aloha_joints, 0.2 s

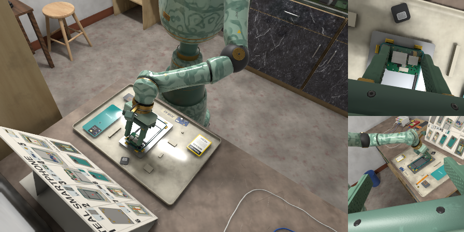R joints 50 45 -34 118 -88 70 -47, 405 -70 436, 4 95 -30, 99 -7 -10, 110. L joints 28 47 -37 82 58 -77 -114, 507 426 51, 36 16 -92, 38 -93 -1, 49. Torso joints 452. Camera 662 890 748, -36 -53 -77, -86 50 6
[0.493, 0.823, -0.647, 1.432, 1.006, -1.338, -1.982, 0.45, 0.875, 0.782, -0.591, 2.053, -1.536, 1.220, -0.828, 1.00, 0.452]

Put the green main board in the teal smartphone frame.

[0.488, 0.816, -0.651, 1.429, 0.993, -1.329, -1.977, 0.36, 0.875, 0.782, -0.590, 2.054, -1.536, 1.220, -0.827, 1.00, 0.452]
